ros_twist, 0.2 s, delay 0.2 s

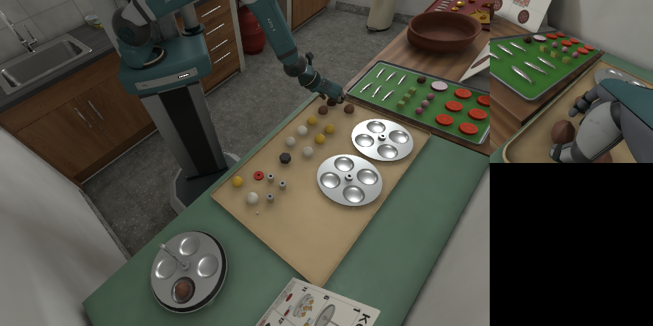R 220 623 31, -29 30 -91, 73 69 0, 32, tips 15 15 124, 15 80 125, 6 43 74. Camera 932 201 705, -61 3 -79, 23 96 -14

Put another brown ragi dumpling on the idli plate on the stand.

twist: {linear: {x: 0.000, y: 0.000, z: 0.000}, angular: {x: 0.00, y: 0.00, z: 0.00}}
gripper: {position: 0.025}
thumb: {thumb_x: 0.000, thumb_y: 0.025, thumb_z: 0.000}
index: {index_x: 0.000, index_y: -0.025, index_z: 0.000}
middle: {middle_x: 0.000, middle_y: 0.000, middle_z: 0.000}
